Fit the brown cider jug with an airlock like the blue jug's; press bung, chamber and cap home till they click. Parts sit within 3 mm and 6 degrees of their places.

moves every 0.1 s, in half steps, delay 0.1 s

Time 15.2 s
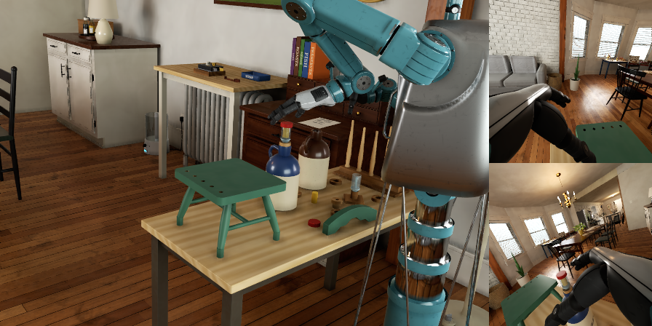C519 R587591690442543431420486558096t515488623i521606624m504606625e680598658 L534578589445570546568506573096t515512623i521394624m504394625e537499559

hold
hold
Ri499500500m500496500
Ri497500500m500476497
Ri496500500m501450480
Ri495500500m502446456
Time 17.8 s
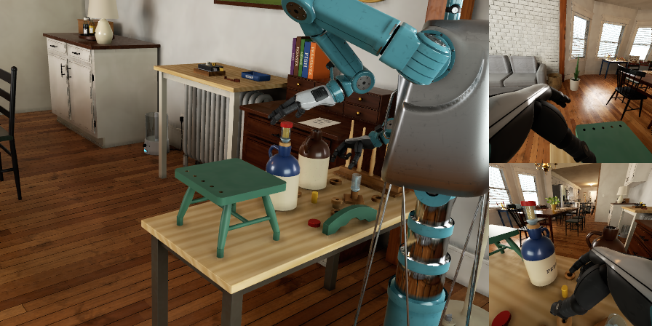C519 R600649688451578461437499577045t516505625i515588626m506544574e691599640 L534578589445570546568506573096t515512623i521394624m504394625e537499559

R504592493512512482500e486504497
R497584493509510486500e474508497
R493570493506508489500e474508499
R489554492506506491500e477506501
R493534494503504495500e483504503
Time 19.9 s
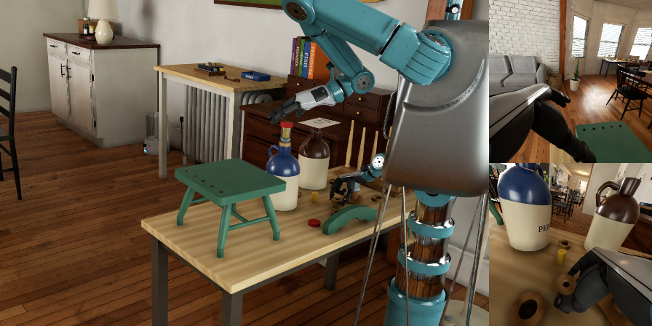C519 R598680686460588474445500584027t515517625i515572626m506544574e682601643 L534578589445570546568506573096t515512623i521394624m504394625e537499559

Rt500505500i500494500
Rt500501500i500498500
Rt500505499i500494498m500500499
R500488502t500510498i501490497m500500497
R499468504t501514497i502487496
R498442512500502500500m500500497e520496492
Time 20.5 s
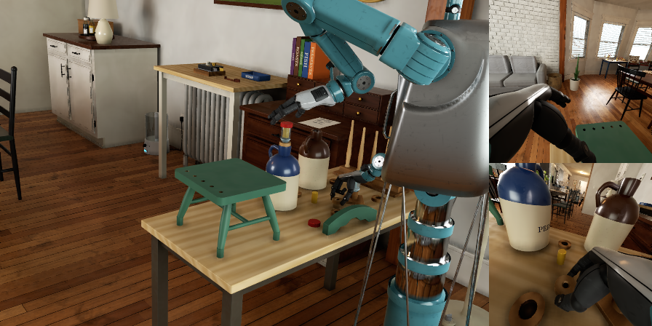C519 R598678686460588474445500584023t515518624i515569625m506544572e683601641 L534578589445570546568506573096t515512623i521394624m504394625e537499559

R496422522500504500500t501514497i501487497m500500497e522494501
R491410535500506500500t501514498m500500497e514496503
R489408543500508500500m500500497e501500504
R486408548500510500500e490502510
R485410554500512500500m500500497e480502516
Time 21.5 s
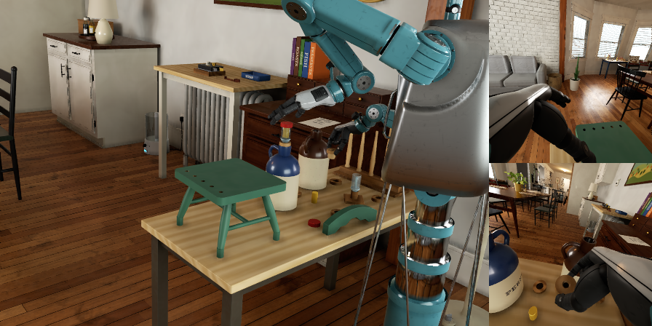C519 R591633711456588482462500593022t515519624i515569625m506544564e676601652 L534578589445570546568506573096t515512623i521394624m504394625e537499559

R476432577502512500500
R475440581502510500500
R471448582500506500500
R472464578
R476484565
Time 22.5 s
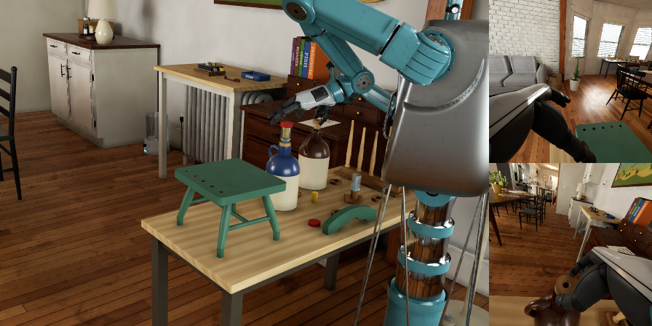C519 R581617741455588485470500595023t515519624i515569625m506545563e659592673 L534578589445570546568506573096t515512623i521394624m504394625e537499560

hold
hold
R500504500
R500508500
R500516500
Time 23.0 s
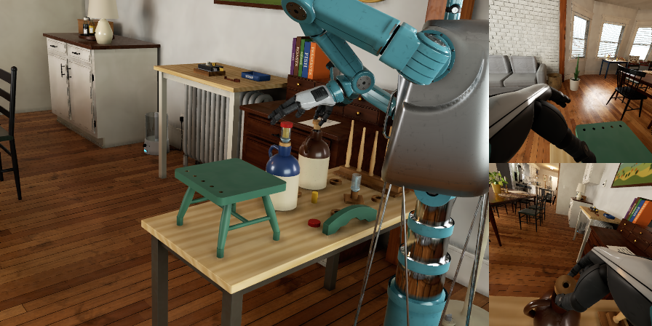C519 R581618741455588486470500595023t515519624i515569625m506545563e660592673 L534578589445570546568506573096t515512623i521394624m504394625e537499559

R500522500
R500524500
R500524500t500513498
R500520500
R500514500
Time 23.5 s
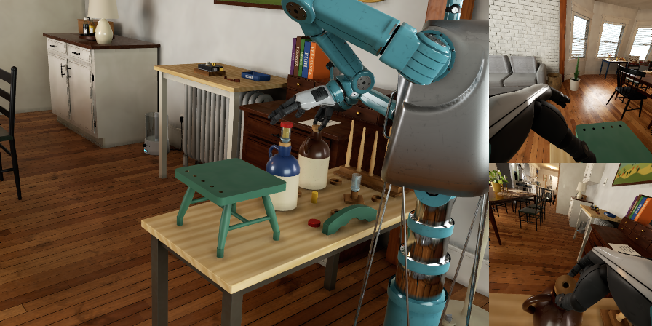C519 R581624741455588486470500595023t515519624i515569625m506545563e660593672 L534578589445570546568506573096t515512623i521394624m504394625e537499559

R500508500
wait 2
Rt500507499i501493499
R500504500t500499500i500499500
R500502500i500501500
R500496500t500499500i500502500
R500482498t500498500i500502500
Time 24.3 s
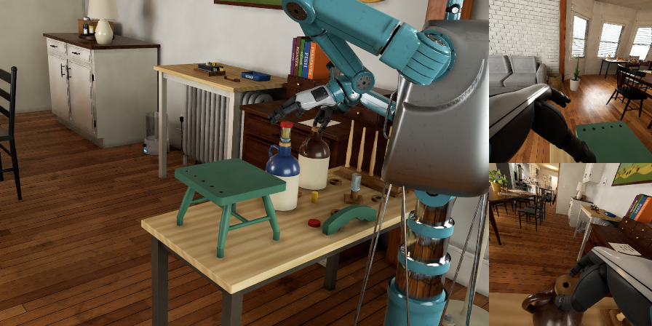C519 R581625741455588486470500595025t515518624i515571625m506545563e659593671 L534578589445570546568506573096t515512623i521394624m504394625e537499559

R501470494t500497500i500502500
R506474481t500493500i500509500m500499504
R511486466t500496500m500499507
R512498464m500499507
R510506469m500500506
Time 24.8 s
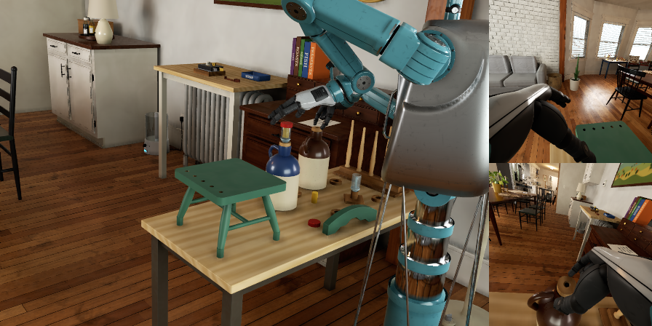C519 R583620736455588486470500595035t515512624i515580625m506543568e663595668 L534578589445570546568506573096t515512623i521394624m504394625e537499559

R508516483m500500504
R504526493m500500503
R502528498t500501500
R505532497498500498500
R505538497i500501500
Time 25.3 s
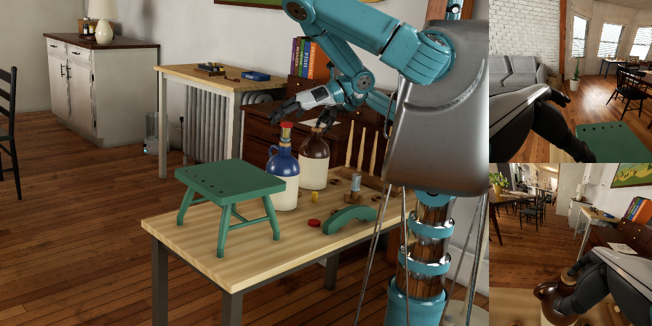C519 R584623733453588488470498595034t515512624i516580625m506543574e665596665 L534578589445570546568506573096t515512623i521394624m504394625e537499560

R505544497
R503544496i498502500
R503544495i497504501
hold
Ri496505501
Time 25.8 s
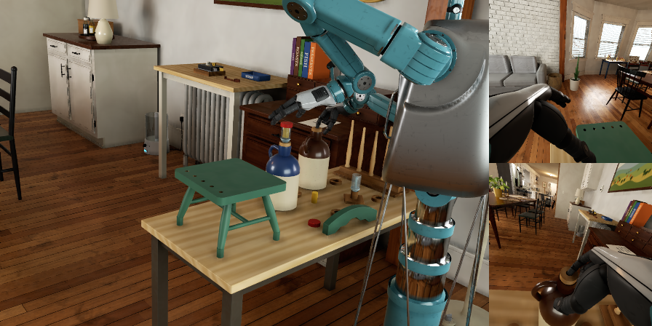C519 R585624734452587490470494595033t515513624i518578625m506543574e665597664 L534578588445570546568506573096t515512623i521394624m504394625e537499560

Ri496506501
hold
R501540494t500498500i495509500
R497518495t500495500i494513500
R493494496i494514499
R494478501i493513499
R497468504i496512499
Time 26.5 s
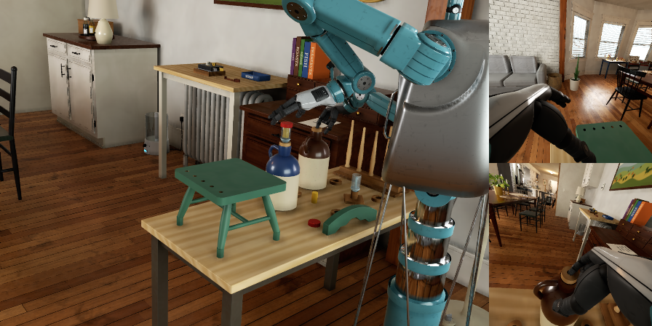C519 R584622732454588487470498595040t515509624i514584626m506543574e664597666 L534579589445570546568506573096t515512623i521394624m504394625e537499559

R513474497498502500500i498509499
R528488483497502504500i502496500
R548516467497502505500i503492501
R563538454496504507500
R568552449498506512500i502497500
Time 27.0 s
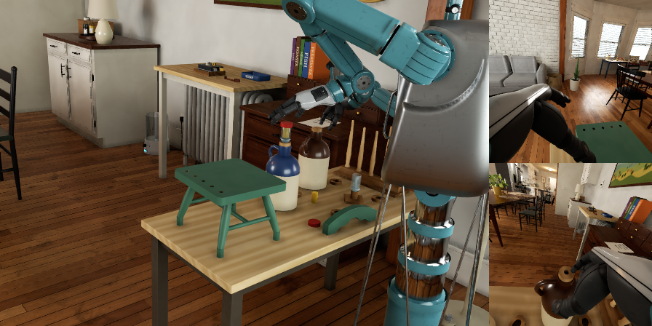C519 R592621728452587486472500596043t515508624i514587626m506543574e673599659 L534578589445570546568506573096t515512623i521394624m504394625e537499559

R568560447497508516500i501499500
R570566449495508515500
R569568453495508515500e577490436
R567568455497508516500e582480452
R566570457497506514500
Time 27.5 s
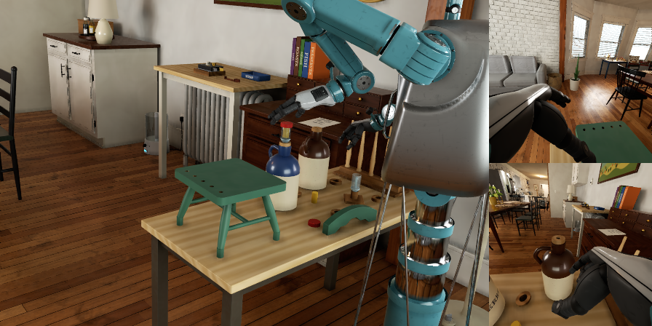C519 R610637714440579487479500598042t515508624i515586626m506543574e693598640 L534578589445570546568506573096t515512623i521394624m504394625e537499559

R559570461498506512500
R550566467498506510500
R535556477499504506500
R521544486497502504500
R507524493
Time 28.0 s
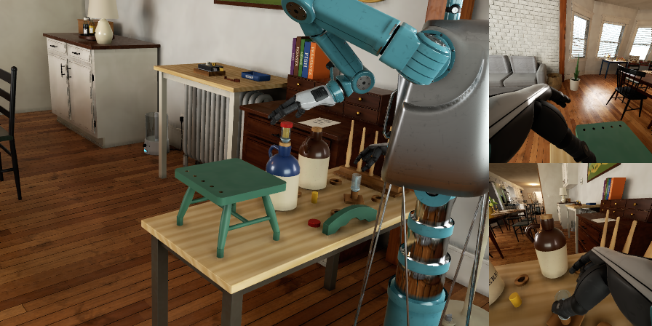C519 R622653706432573489484500599042t515508624i515586626m506543574e704594636 L534578589445570546568506573096t515512623i521394624m504394625e537499559

R500508498
hold
hold
R494512501t500502500i500498500
R490524500t500504500i500496500
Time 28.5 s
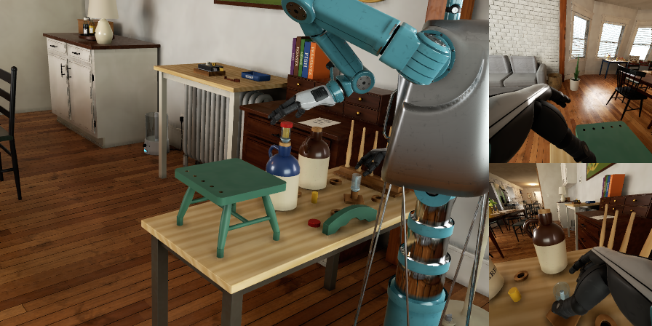C519 R622656705432572488484500599041t515508624i515585626m506543574e703594637 L534578589445570546568506573096t515512623i521394624m504394625e537499559

R490528498t500504500
R490526498t500504500i500496500
R490520498t500504500i500496500
R494514501i500495500
R498508500t500503500i500495500
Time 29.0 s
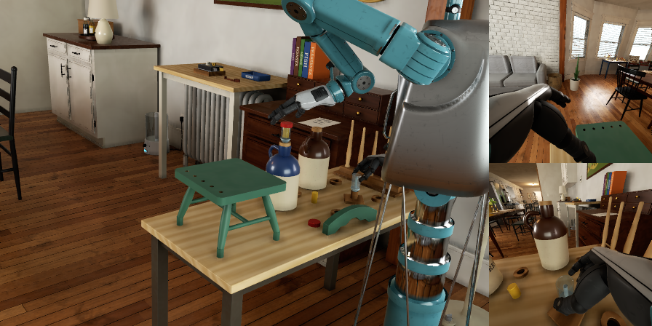C519 R620662705432572488484500599032t515514624i515579626m506543574e701595640 L534578589445570546568506573096t515512623i521394624m504394625e537499559

Rt500504500i500494500
R500502500t500504500i500494500
Rt500504500i500494500
Rt500504500i500494500
Rt500504500i500494500
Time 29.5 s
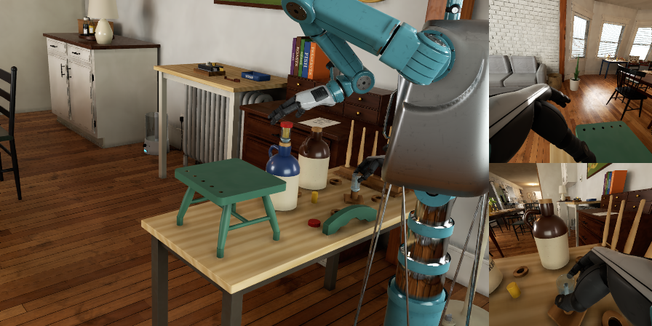C519 R620663705432572488484500599022t515519624i515570626m506543574e701595640 L534578589445570546568506573096t515512623i521394624m504394625e537499559

Rt500504500i500494500
Rt500501500i500498500
Rt501506499i501493498m500500499
Rt501511498i502489497m500500497
R500496500t501514497i502486496
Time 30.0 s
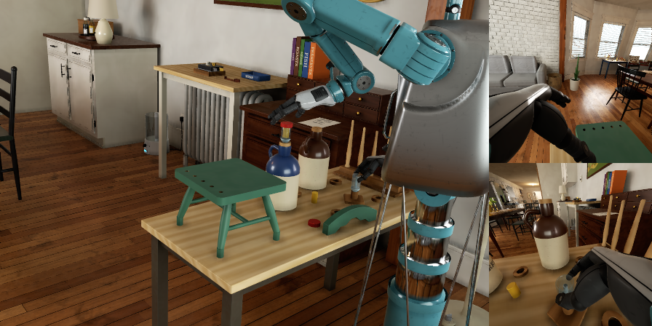C519 R620663705432572488484500599019t515521624i516566626m506543573e701595640 L534578589445570546568506573096t515512623i521394624m504394625e537499559

R500480500i501487496m500500497
R498458500t501514497i501486496m500500497
R495436503m500500497
R492418509m500500497
R484410517e502498498
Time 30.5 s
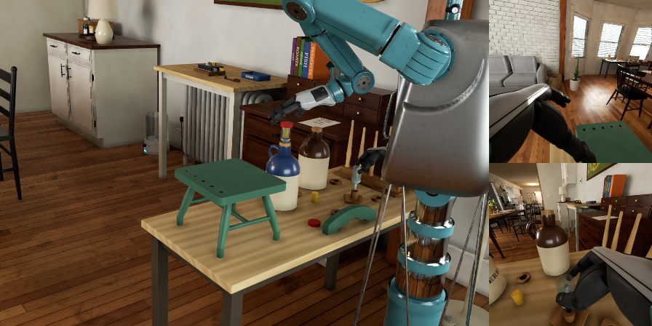C519 R619650706432572488484500599018t515522624i515566625m506544568e700596633 L534578589445570546568506573096t515512623i521394624m504394625e537499559

R472410527m500500497e496502520
R464412535
R459414539m500500497
R457416542
R454420544
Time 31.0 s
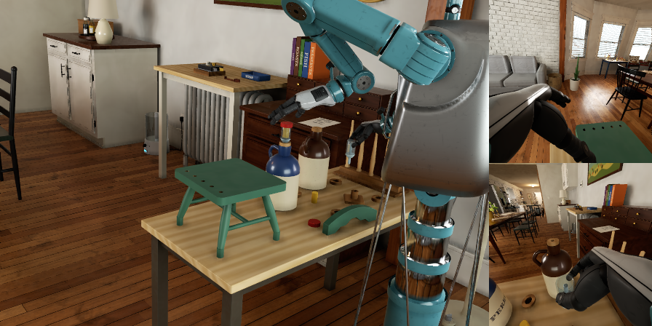C519 R610626715432573488484501599018t515522624i515566625m507544564e695598642 L534578589445570546568506573096t515512623i521394624m504394625e537499559

R451424547m500501499
R449428549
R447432550502500500500
R444434552
R440440555
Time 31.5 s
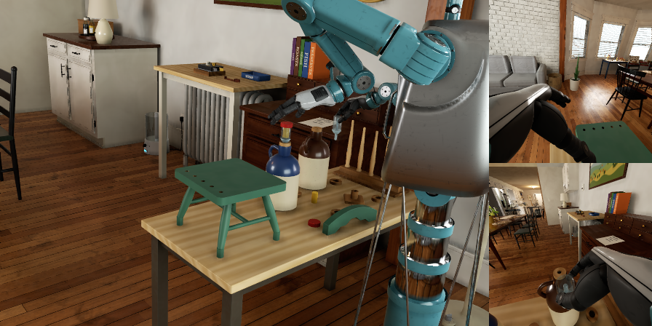C519 R596607728432572489484500599019t515522624i515566625m507544563e681597660 L534578589445570546568506573096t515512623i521394624m504394625e537499559

R440448555
R447464550
R455480542
R470500528
R485514515
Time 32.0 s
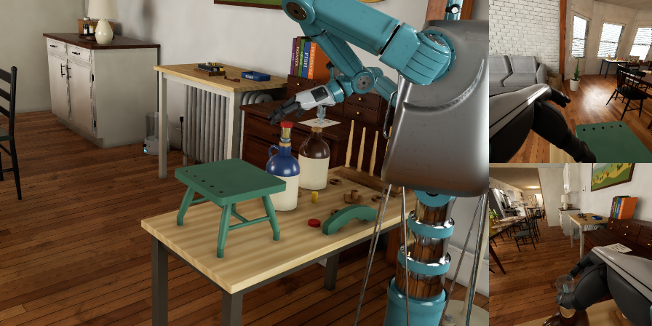C519 R583599740432573489483500599019t515522624i515566625m507545563e667592673 L534578589445570546568506573096t515512623i521394624m504394625e537499559

R495514505
hold
hold
hold
R500504502
R499508504
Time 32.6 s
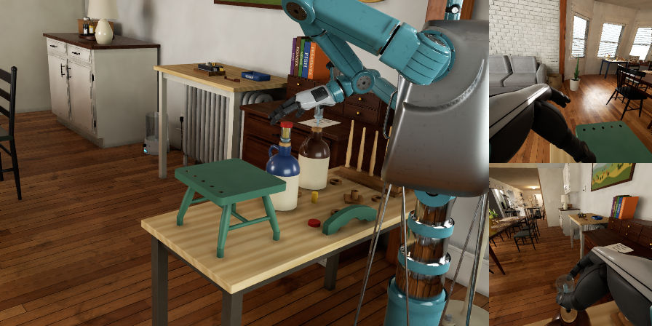C519 R582601741432572489484500599019t515522624i515566625m507545563e667593673 L534578589445570546568506573096t515512623i521394624m504394625e537499559

R500516502
R500522500
R500526500t500514497
R500528500
R500526500
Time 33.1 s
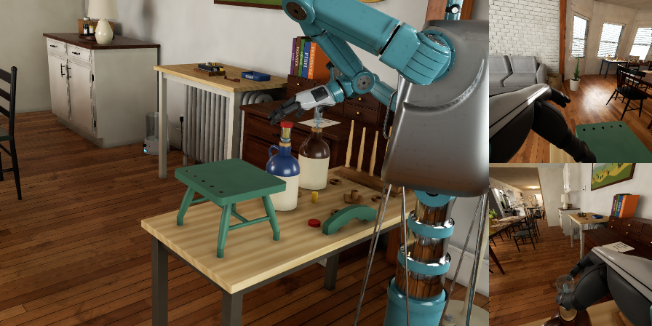C519 R582606741432572489484500599019t515522624i515566625m507545563e667594671 L534578589445570546568506573096t515512623i521394624m504394625e537499559

R500522500
R500514500
hold
hold
R500506500t500518496i503482495
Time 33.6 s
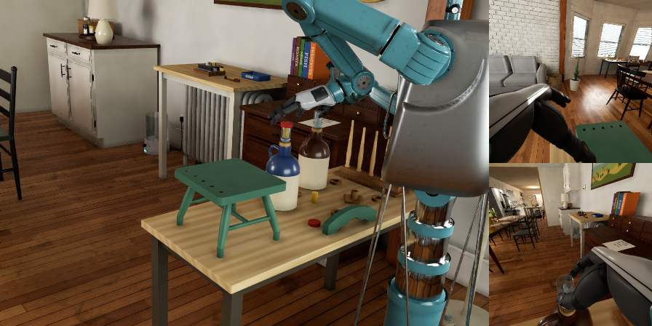C519 R582610741432572489484500599019t515522624i515566625m507545563e667594670 L534578589445570546568506573096t515512623i521394624m504394625e537499559

R500512500t502531490i506470488m500500501
R500520500t504541483i508461480
R500530500t503542483
R500536500i508460479m500501499
R500540498t503541482
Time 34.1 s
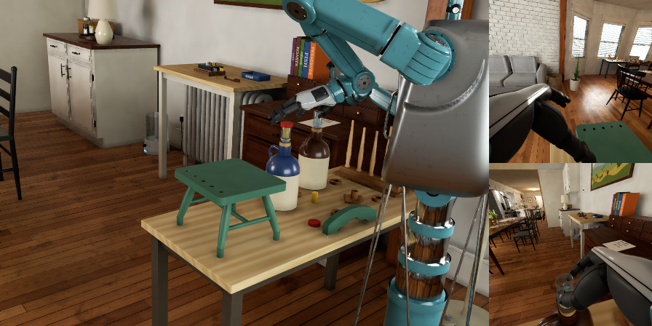C519 R582611742431571490484498599017t519523624i515565625m507545564e667594670 L534578588445570546568506573096t515512623i521394624m504394625e537499559

R500542498
R498542498
hold
hold
R496524497t499523494i502479492
